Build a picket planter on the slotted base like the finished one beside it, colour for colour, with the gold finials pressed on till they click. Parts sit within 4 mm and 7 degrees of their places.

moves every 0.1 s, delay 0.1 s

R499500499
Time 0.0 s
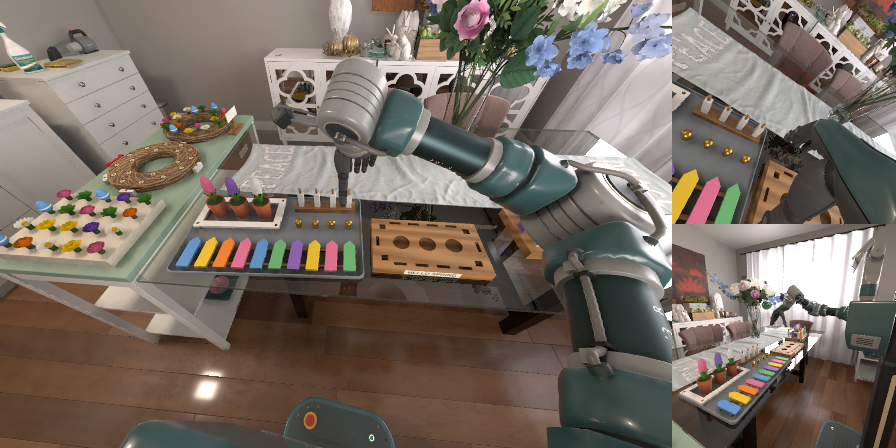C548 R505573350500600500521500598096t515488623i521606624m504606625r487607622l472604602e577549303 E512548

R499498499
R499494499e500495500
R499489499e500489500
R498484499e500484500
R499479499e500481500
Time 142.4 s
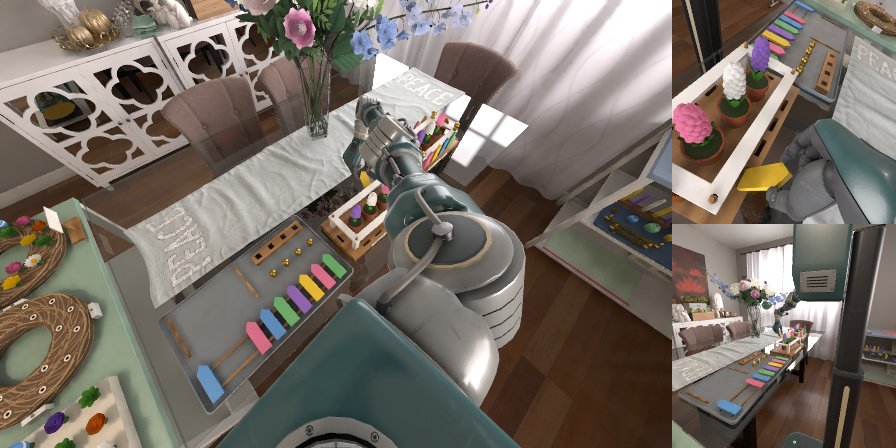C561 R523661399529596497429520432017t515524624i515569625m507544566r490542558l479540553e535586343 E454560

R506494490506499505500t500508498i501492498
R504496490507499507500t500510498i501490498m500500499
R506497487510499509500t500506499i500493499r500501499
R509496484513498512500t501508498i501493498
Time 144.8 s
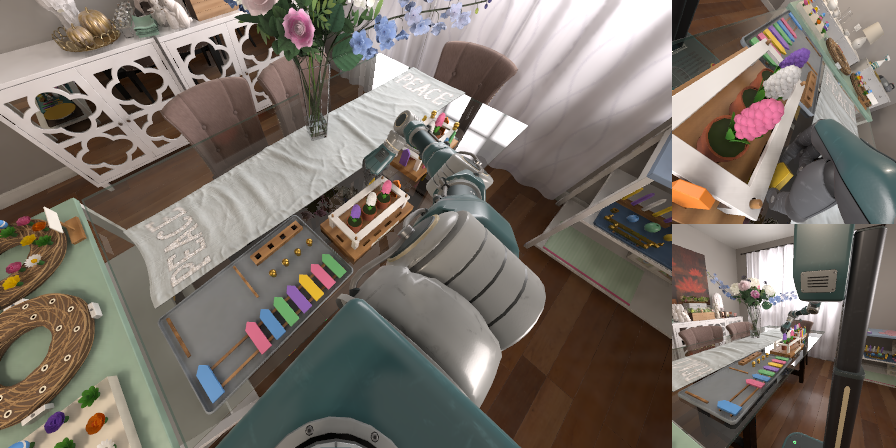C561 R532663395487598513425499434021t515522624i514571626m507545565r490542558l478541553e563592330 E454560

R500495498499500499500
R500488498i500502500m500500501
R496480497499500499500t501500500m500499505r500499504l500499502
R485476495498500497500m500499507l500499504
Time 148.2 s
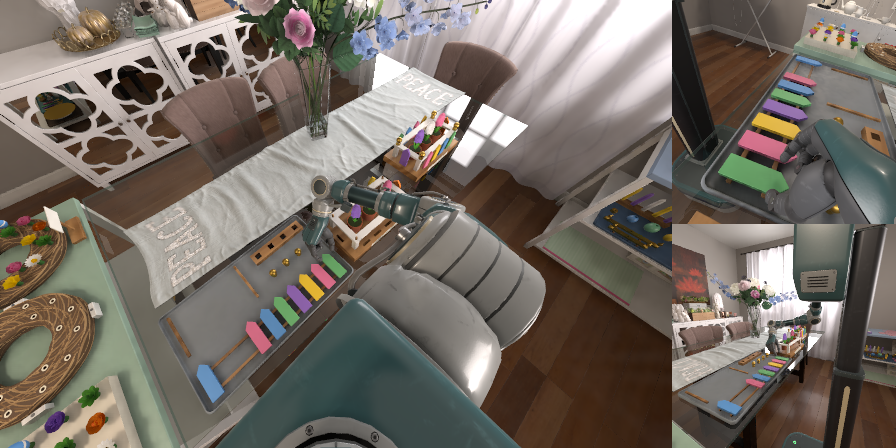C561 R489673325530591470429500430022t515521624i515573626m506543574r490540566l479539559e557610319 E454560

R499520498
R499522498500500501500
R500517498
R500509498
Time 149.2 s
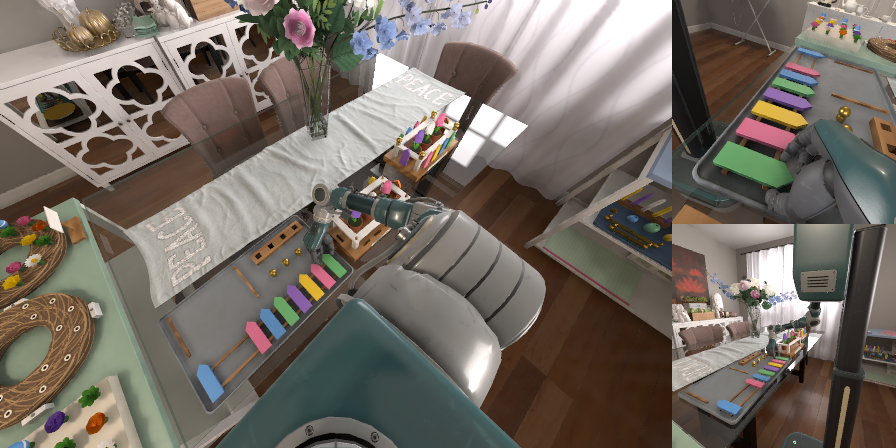C561 R489682325529591470428499430020t515522624i515572626m506543574r490540566l479539559e554613317 E454560

Rt500501500
R500499499i500497499
R500497499500500499500m500500499r500500499
R500494499499500498500l500500499
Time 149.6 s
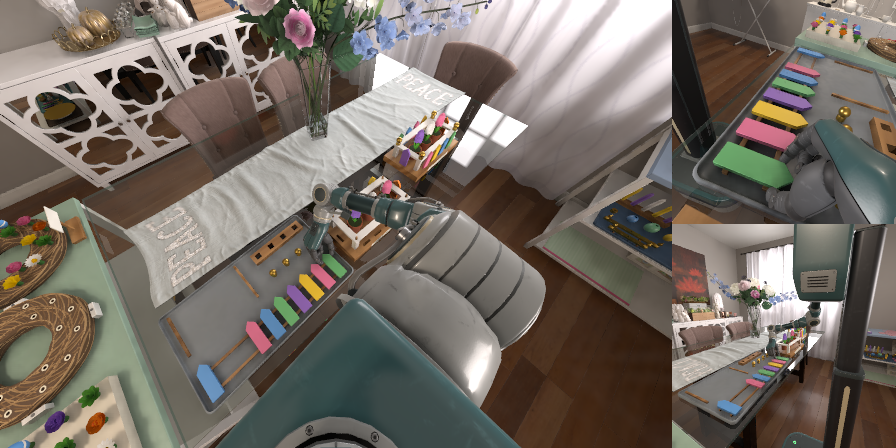C561 R489682325529591469428499430019t515522625i515569626m506543574r490540566l479539559e554613317 E454560

R501491498498500498500
R502488496497500497500
R503485495497500497500
R504485494497500497500
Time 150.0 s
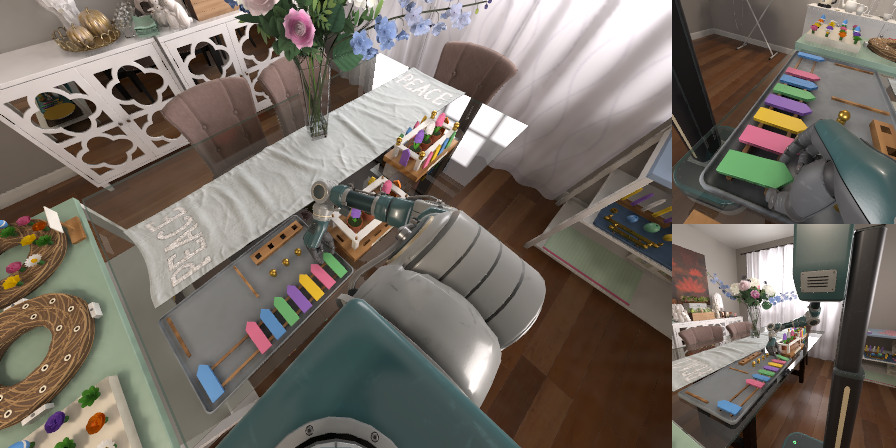C561 R490677324533588466428500430019t515522625i515569626m506543573r490540565l479539558e554612318 E454560

R505485494497500497500
R505486494497500497500
R504488495497500497500
R503492496
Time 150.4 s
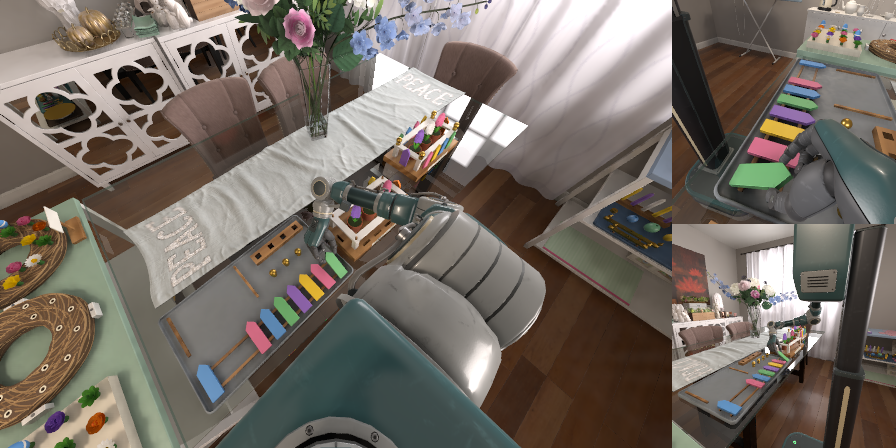C561 R492672322536585463429500430019t515522625i515569626m506543573r490540565l479539558e556610319 E454560

R501496497
hold
hold
hold
R500499499t500507499i500496499m500500498r500501498l500500499
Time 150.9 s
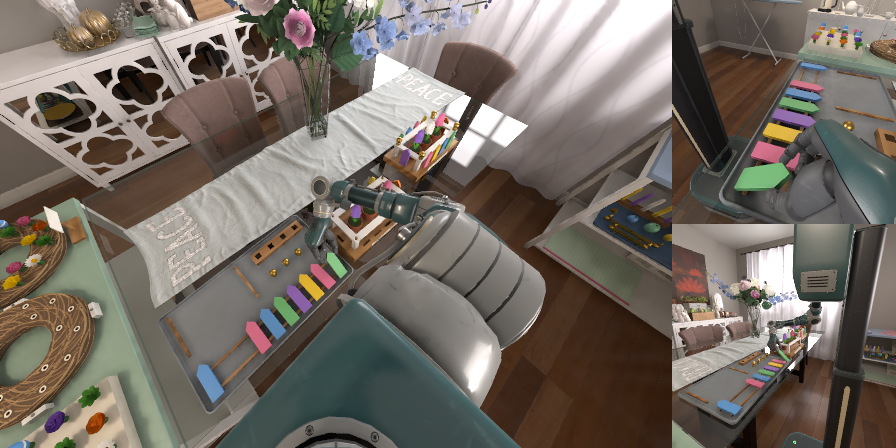C561 R493671321537585462428500430019t515522625i515569626m506543573r490540565l479539558e557610319 E454560

R500497499i500495499m500500497r500500497l500500498
R501487499501500501500t501508499i501494499
R502476499503500502500m500500497r500500497l501501498
R509468502507500505500m500500497l501501498
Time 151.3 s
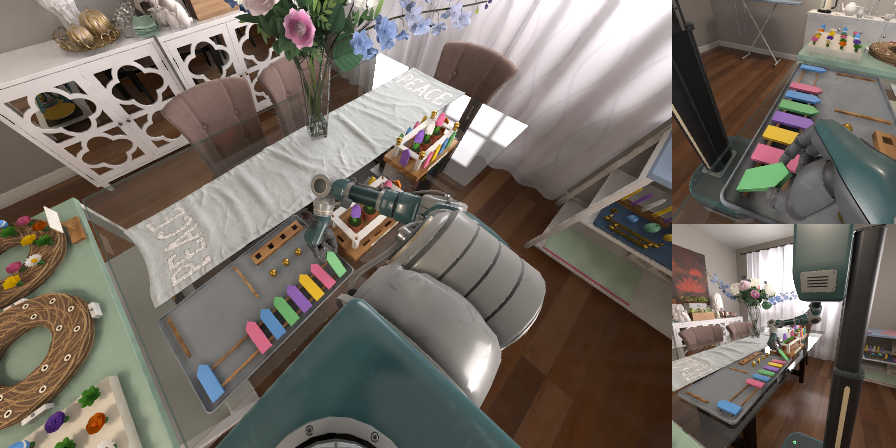C561 R493666322535586464429500430017t515524625i515569626m506543570r491540562l479540556e559608319 E454560

R518466505511500508500i500493499
R528468509515500510500t500507498m500501498r499501498l500501498
R534473511516499510500t500506498
R534479512514499510500l500500499e544442500
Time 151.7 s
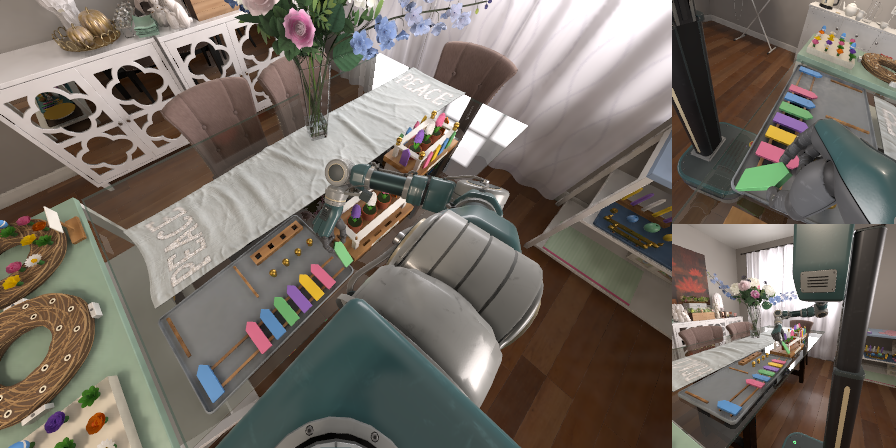C561 R503653326524595482429504430017t515524624i515569626m506544567r490541559l479541554e577592319 E454560

R529485511512499509500t500507499i501491498m500500499r500501499e536452494
R527488510511499508500t500506499i501493498l500500499e530478478
R530489510511500508500t500507499e530502459
R536490512513500509500t501510498i502492498m500500499r500501499e528510449
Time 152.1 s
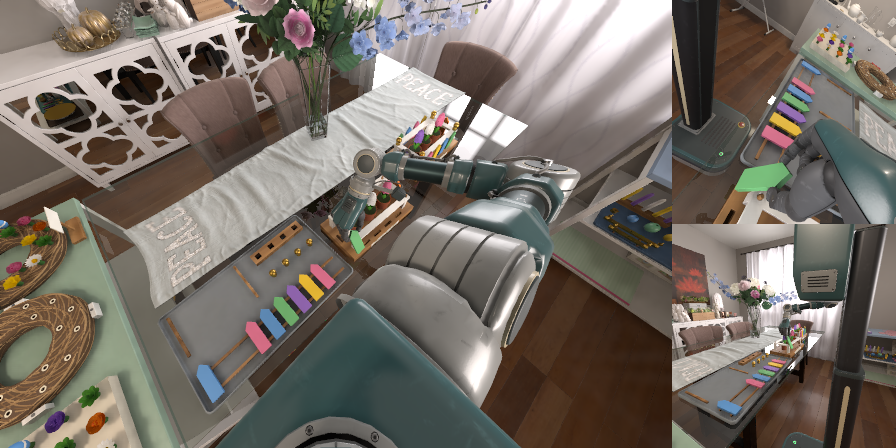C561 R514648332511599498429507430018t515523624i515568625m506544566r490542559l478541553e591581311 E454560

R540490515515500510500t501511498i502490498m500501498r500501498l500500499
R542491516516500510500t501512497i502489497l500501499e518515442
R544493517516500510500t501513497i501487497m500501498l500501499e509524440
R544495517516499510500t501514497e498533442
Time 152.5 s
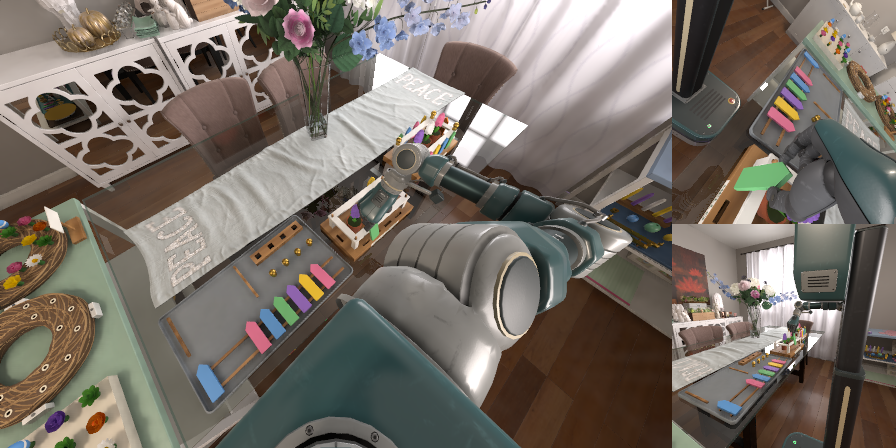C561 R531644340496598520427511432017t515524624i516568625m506545564r490543557l478542552e598588287 E454560

R543498517516499511500r500500499e494528450
R542500517516500511500e494518461
R542502517516500510500l500500499
R541504517516500510500
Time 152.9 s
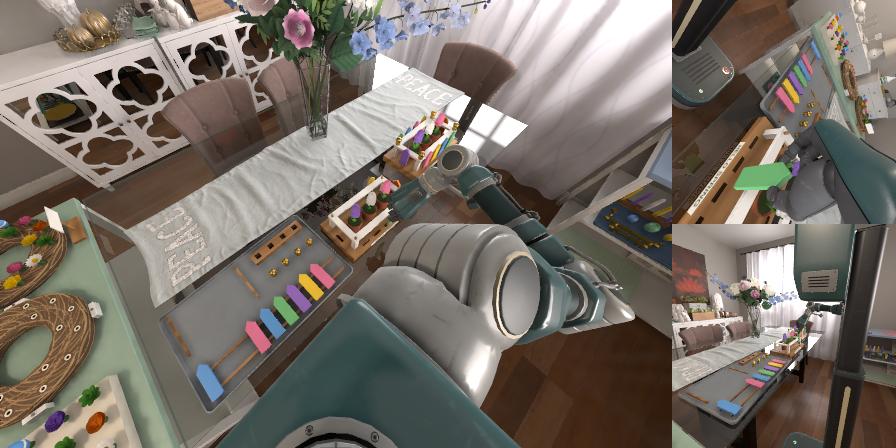C561 R548643348481589542426515435017t515525624i515569625m506545563r490543556l478542551e596596269 E454560

R538507516515499510500
R533510515514499509500
R522516512511500507500
R510520509508500505500
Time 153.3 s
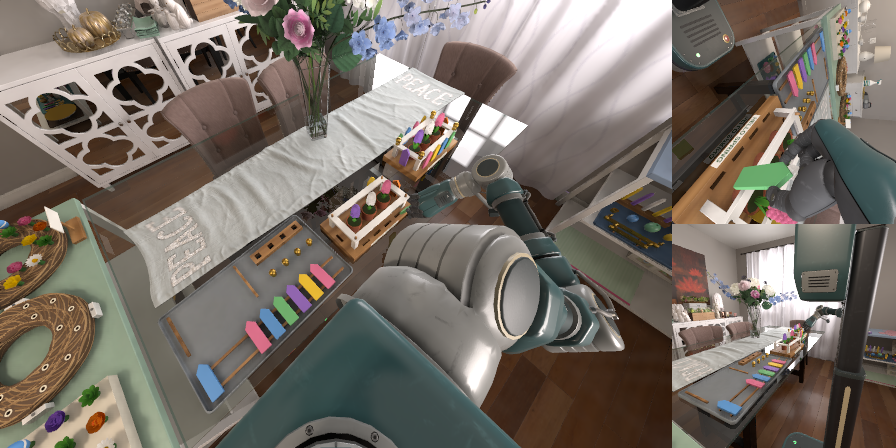C561 R562647355470576558424517437017t515525624i515569625m506545563r490543556l478542551e593601264 E454560

R499520509505500503500t501511497i502488497l501500500
R494518509t501510498i502489498
R493511506t500506499i501493499
R496504502m500499501r500500501l501499501
